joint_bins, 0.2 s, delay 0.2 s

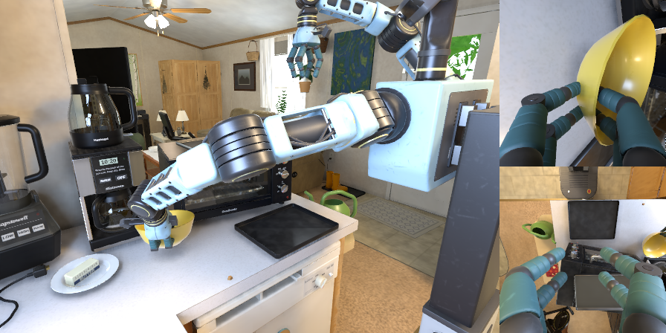R joints 145 -4 -110 54 147 -106 -33, 408 46 1455, 0 0 -100, 0 100 0, 43, tips 19 -30 131, 19 30 131, -19 30 131, -19 -30 131. L joints 55 86 -85 75 -47 39 -68, 475 535 1000, 50 -28 -82, 71 -41 57, 0, tips 19 6 129, 19 -7 127, -19 -4 129, -19 11 129. Torso joints 868. Camera -244 761 1434, 77 -57 -29, -60 -80 -2

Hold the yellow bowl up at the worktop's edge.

127 135 130 147 129 144 135 98 128 128 128 128 128 128 128 128 128 128 128 128 125 134 127 138 136 129 115 0 128 128 128 128 128 128 128 128 128 128 128 128 128
